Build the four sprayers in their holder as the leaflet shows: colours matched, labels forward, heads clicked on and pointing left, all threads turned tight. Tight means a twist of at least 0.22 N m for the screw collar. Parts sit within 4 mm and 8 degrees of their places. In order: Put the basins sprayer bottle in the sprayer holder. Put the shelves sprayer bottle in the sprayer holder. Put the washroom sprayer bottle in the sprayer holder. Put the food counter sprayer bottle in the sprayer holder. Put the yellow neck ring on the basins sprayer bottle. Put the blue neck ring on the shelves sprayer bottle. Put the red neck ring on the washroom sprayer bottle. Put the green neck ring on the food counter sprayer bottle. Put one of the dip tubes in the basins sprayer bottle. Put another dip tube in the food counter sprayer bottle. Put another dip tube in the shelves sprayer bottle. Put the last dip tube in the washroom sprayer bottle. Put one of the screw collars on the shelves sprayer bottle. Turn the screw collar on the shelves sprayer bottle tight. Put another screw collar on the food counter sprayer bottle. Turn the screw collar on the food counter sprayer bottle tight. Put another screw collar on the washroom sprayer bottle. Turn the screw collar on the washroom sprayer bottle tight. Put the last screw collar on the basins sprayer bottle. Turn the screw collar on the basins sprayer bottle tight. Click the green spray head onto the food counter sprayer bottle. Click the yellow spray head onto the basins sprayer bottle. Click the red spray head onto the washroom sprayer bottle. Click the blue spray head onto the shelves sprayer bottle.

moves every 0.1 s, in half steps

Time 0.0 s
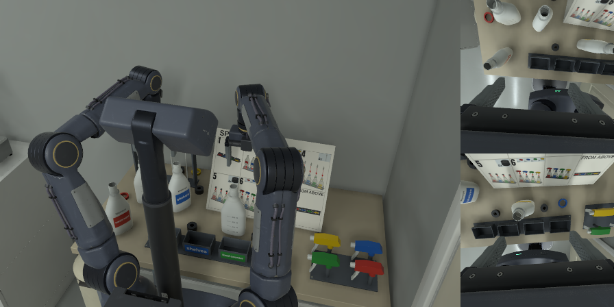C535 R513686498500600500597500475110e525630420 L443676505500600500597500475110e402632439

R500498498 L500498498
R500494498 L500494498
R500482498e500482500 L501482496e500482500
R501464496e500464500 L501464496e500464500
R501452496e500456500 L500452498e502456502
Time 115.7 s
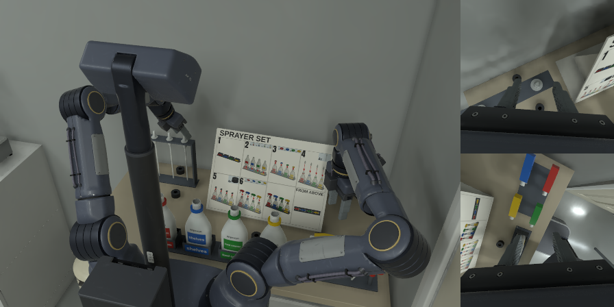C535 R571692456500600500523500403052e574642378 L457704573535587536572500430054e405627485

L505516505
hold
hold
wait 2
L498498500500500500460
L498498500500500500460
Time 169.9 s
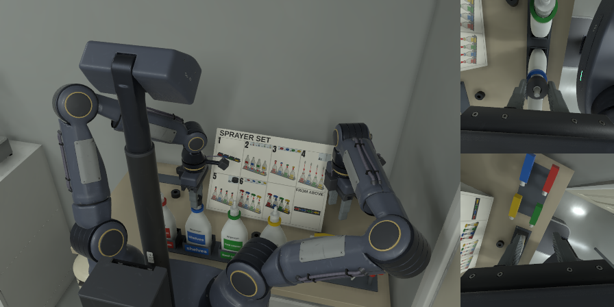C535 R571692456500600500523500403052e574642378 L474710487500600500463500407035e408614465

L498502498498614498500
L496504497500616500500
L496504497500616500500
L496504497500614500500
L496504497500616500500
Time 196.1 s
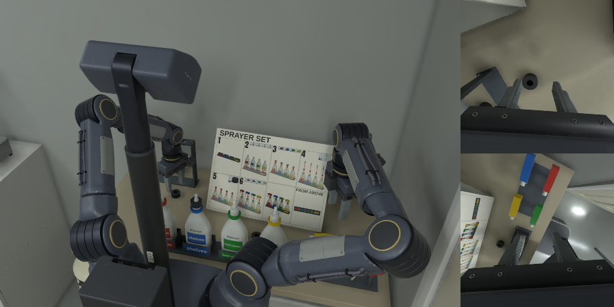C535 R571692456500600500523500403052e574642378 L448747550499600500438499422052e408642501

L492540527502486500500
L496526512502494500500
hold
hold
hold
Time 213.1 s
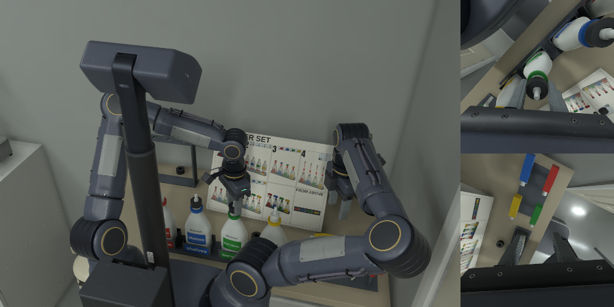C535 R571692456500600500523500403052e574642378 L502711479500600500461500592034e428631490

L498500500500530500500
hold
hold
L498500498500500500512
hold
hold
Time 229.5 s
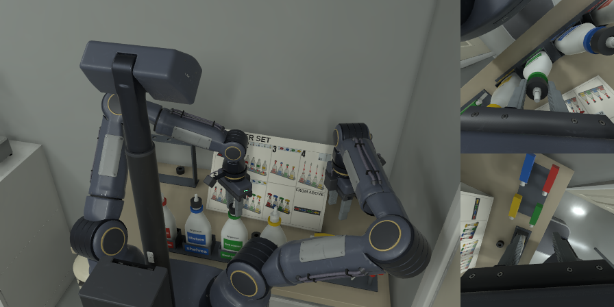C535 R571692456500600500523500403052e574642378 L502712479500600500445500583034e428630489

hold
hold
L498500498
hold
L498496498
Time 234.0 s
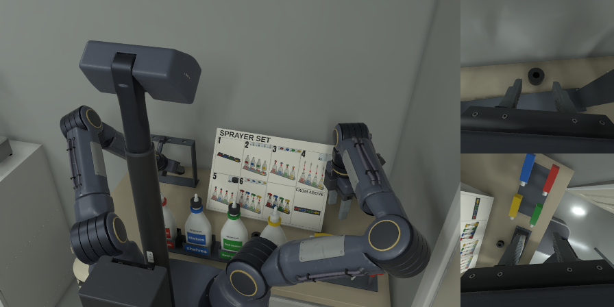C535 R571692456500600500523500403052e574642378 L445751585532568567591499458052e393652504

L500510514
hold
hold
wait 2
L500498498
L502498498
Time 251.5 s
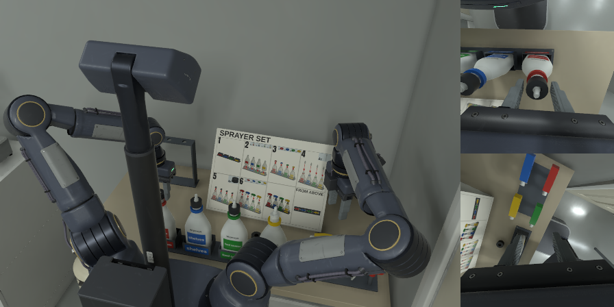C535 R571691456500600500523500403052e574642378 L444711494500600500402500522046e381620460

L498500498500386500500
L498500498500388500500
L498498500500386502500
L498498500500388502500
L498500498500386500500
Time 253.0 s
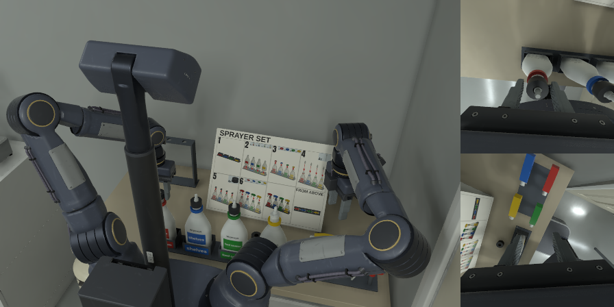C535 R571691456500600500523500403052e574642378 L444711494500600500599500487046e389615453

L498500498500388500500
L498498498500386500500
L498498498500384500500
L498500500500388500500
L498500500500388500500
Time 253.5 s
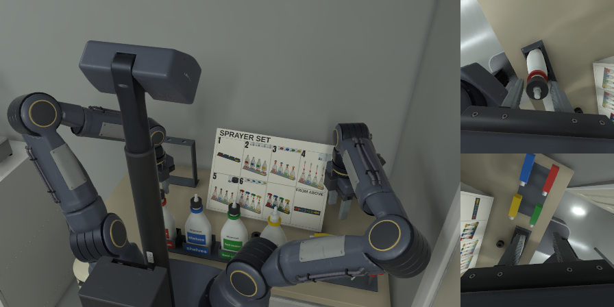C535 R571692456500600500523500403052e574642378 L444711494500600500558500581046e390614452

L498500498500386500500
L498500498500412500500
L498498498500458500500
hold
hold
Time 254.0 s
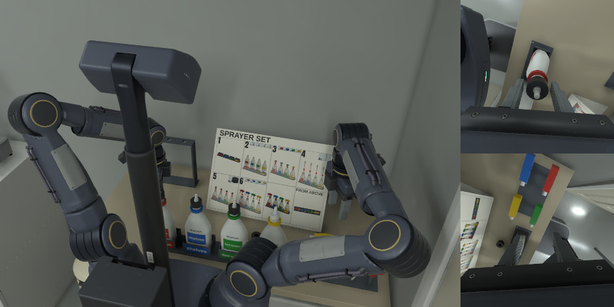C535 R571692456500600500523500403052e574642378 L444711494500600500500500600046e391614452

L498500500
hold
L498500500500500500460
L498500498500500500460
L498500498500500500460
hold
L498498498500500500465
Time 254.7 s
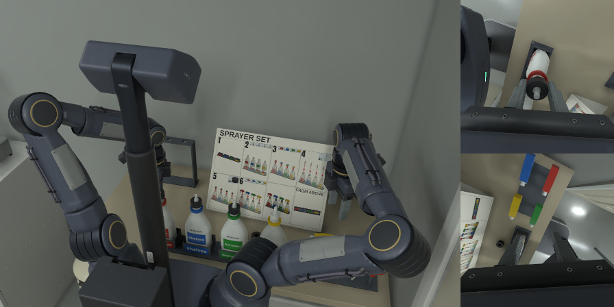C535 R571692456500600500523500403052e574642378 L444711494500600500500500600035e391614452

hold
L498498500500508500500
L498500500500546500500
L498500498500586500500e493504507
L498500498500606498500
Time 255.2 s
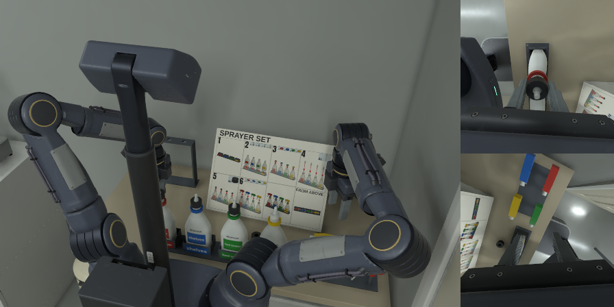C535 R571692456500600500523500403052e574642378 L444711494500600500543500590035e390614452

L498500500500608498500
L498500498500610500500
L500500498500610500500
L498500498500608500500
L498500498500610500500
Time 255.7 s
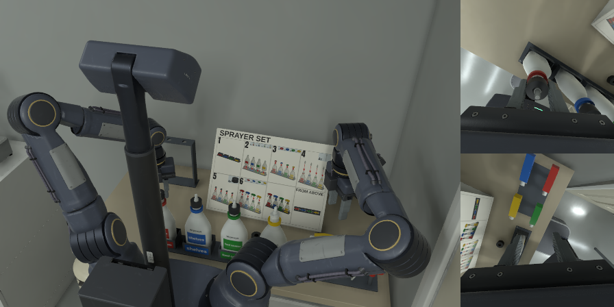C535 R571692456500600500523500403052e574642378 L444711494500600500600500509035e389615453

L498500498498610500500
L498500498498608500500
L498500500500608500500
L498500498500610500500e491506509
L498500498500610500500
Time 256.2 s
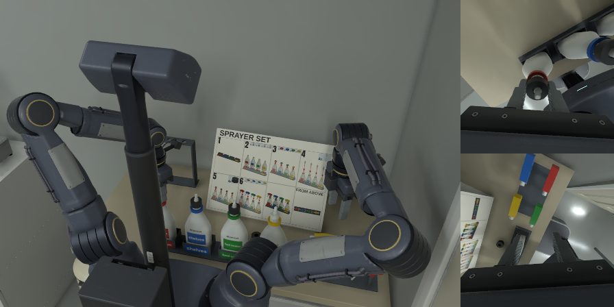C535 R571692456500600500523500403052e574642378 L444711494500600500559500420035e388616455

L498500500498608500500
L498500498500610500500
L498500498500608500500
L498500498500610500500
L496500499498610500500
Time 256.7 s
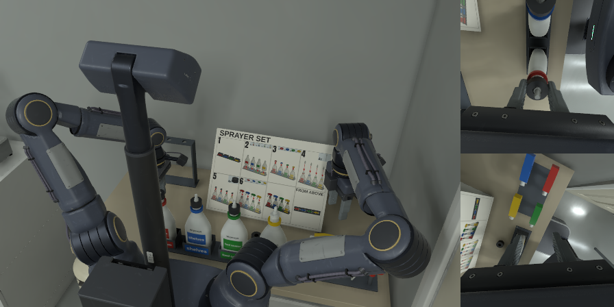C535 R571692456500600500523500403052e574642378 L444711494500600500460500408035e386617456

L496500499500606500500e488508512
L498500498500606500500
L498500498500608500500
L498500498500608500500
L498500498500608500500
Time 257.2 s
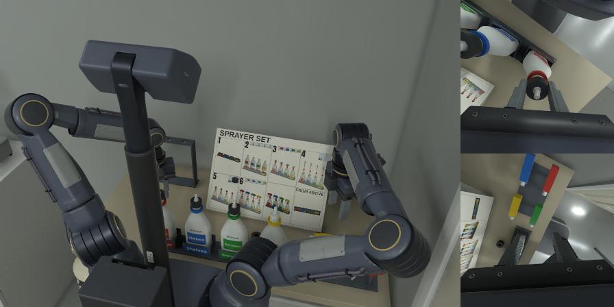C535 R571692456500600500523500403052e574642378 L444711494500600500401500486035e383619459

L498500498500608500500e481518521
L498500500500608500500
L498498500500602500500
L498498500500564500500
L498500498500520500500
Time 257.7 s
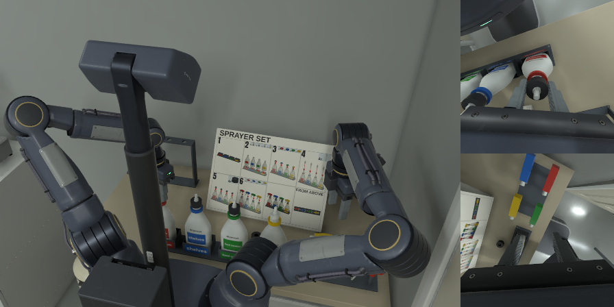C535 R571691456500600500523500403052e574642378 L444711494500600500421500561035e378623464

L498500498
hold
L498498498500500500511
hold
hold
hold
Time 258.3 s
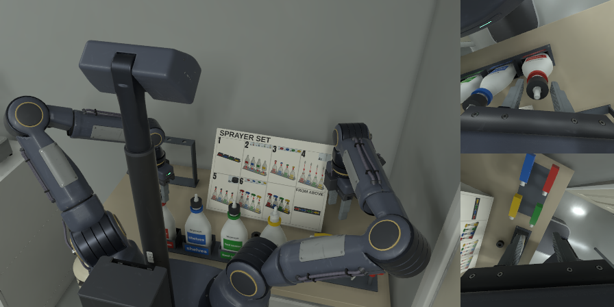C535 R571691456500600500523500403052e574642378 L444711494500600500421500561046e378623464

L498500500500492500500
L498500500500452500500
L498500498500410500500
L500498498500392500500
L498498498500388500500
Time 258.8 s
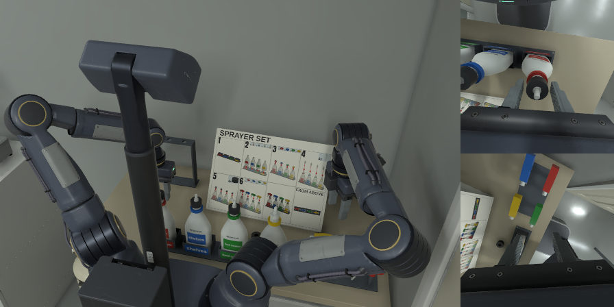C535 R571692456500600500523500403052e574642378 L444711494500600500400500510046e381620461

L498498500500388500500
L498500498500390500500
L498500498500388500500
L498498498500388502500
L498498498500388502500
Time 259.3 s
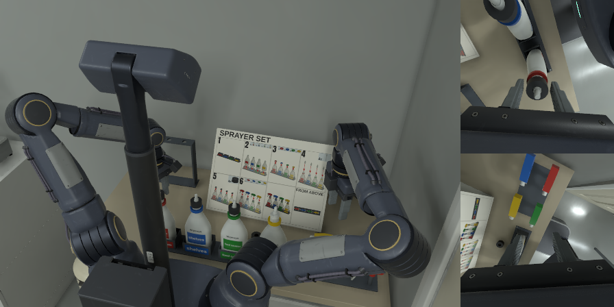C535 R571691456500600500523500403052e574642378 L444711494500600500444500417046e386617457

L498500500500390500500
L498500500500386500500
L498500498500388500500e502500498
L498498498500388500500
L498500498500388500500
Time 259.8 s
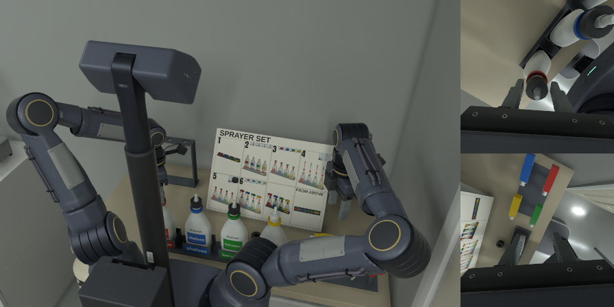C535 R571692456500600500523500403052e574642378 L444711494500600500544500410046e387616455

L500498500500386500500
L498500498500388500500
L498500498500388500500
L498500498500388500500
L498498500500390500500
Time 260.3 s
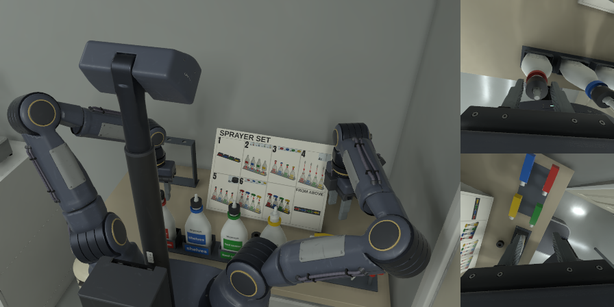C535 R571691456500600500523500403052e574642378 L444712494500600500600500495046e389615454

L498498500500386500500
L498498498500386500500
L498500498500388500500
L498500498500388500500
L498500500500398500500
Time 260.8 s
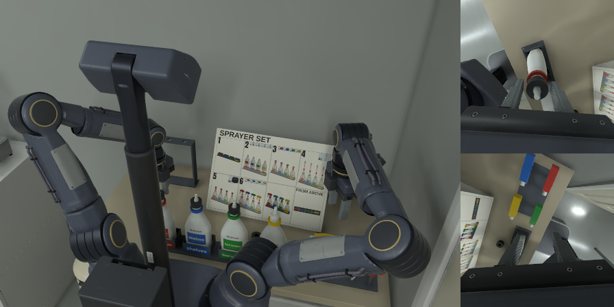C535 R571692456500600500523500403052e574642378 L444711494500600500553500585046e390614452

L498498500500434500500
L498498500500476500500
L498500498
hold
L498500498500502500460
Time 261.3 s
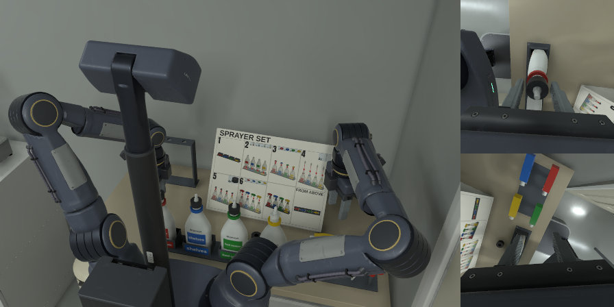C535 R571692456500600500523500403052e574642378 L444711494500600500526500597046e390614452

L498498500500502500460
L498498500500500500460
hold
L498500498500500500490
L498500498500500500490
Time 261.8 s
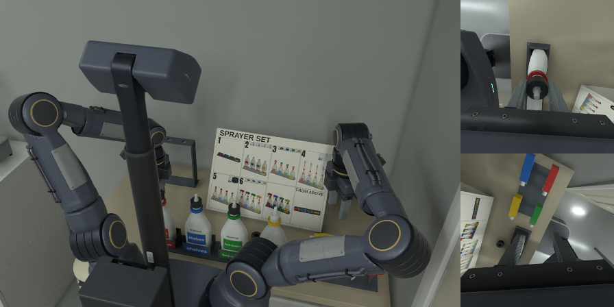C535 R571692456500600500523500403052e574642378 L444711494500600500526500597035e390614452

L498500498500508500490
L498500498500548500500
L498500498500590500500
L498500500500608500500e493504509
L498500500500614500500
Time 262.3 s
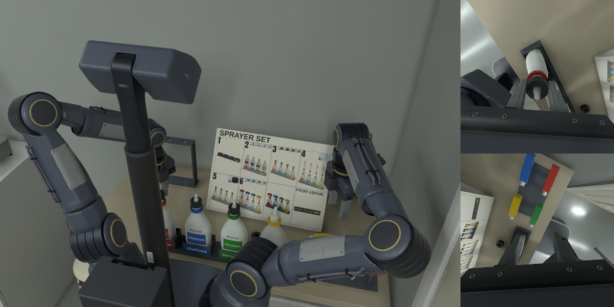C535 R571691456500600500523500403052e574642378 L444711494500600500581500559035e390614453

L498500500500612500500
L498500498500612500500
L498500498500614500500
L498500498500614498500
L498500500498612500500
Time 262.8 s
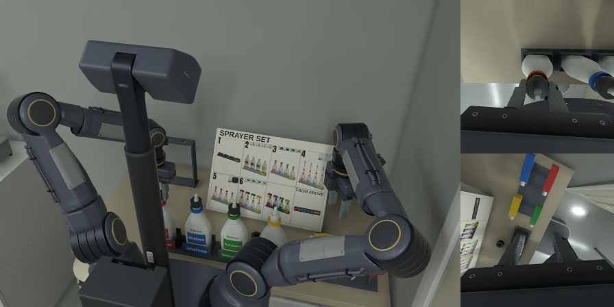C535 R571692456500600500523500403052e574642378 L444712494500600500591500458035e389615454

L498500500500614500500
L498500498500616500500e491506509
L498500498500612500500
L498500498498612500500
L498500498498614500500
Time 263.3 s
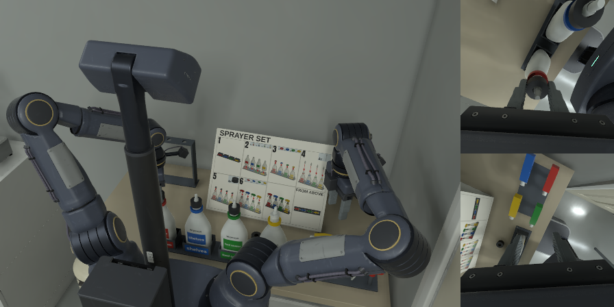C535 R571692456500600500523500403052e574642378 L444712494500600500506500400035e387616456

L498500498500614500500
L498500498500612500500
L498500498498614500500
L498500500498612500500e486512516
L498500498500612500500
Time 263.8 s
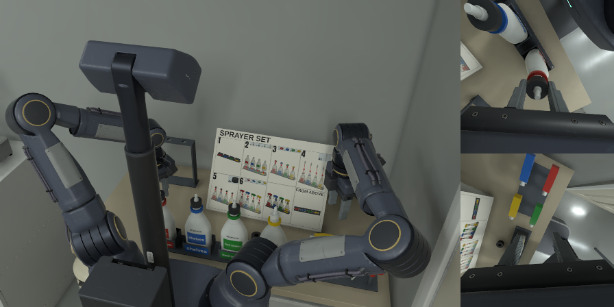C535 R571692456500600500523500403052e574642378 L444712494500600500416500446035e384618458

L498500498500610500500
L498500498500614500500
L498500498498616500500e478518523
L498500498500612500500
L498500500500604500500
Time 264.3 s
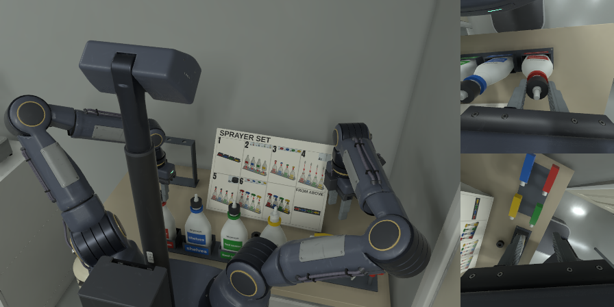C535 R571691456500600500523500403052e574642378 L444712494500600500413500549035e380622462

L498500500500564500500
hold
L498500498
L498500498500500500500
hold
L498500498500500500512
hold
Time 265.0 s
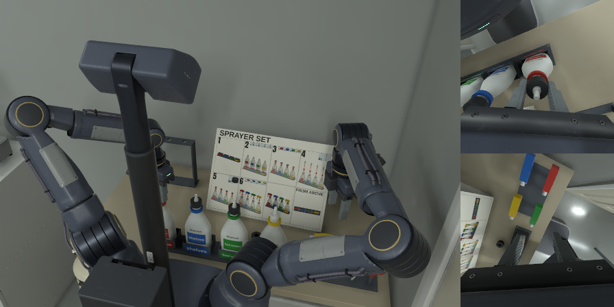C535 R571692456500600500523500403052e574642378 L444712494500600500423500564035e378624464

hold
hold
hold
hold
L498498500500492500500
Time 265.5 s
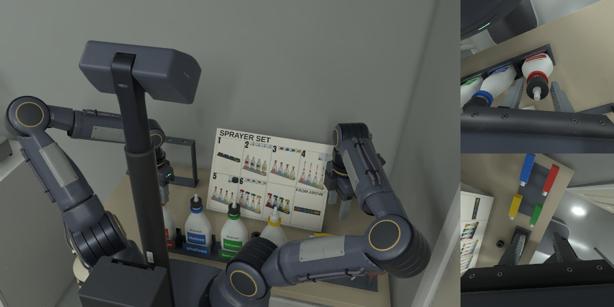C535 R571691456500600500523500403052e574642378 L444712494500600500423500564047e378624464

L498498500500454500500
L498500498500414500500
L500500498500396500500
L498498498500392500500
L498498500500392500500
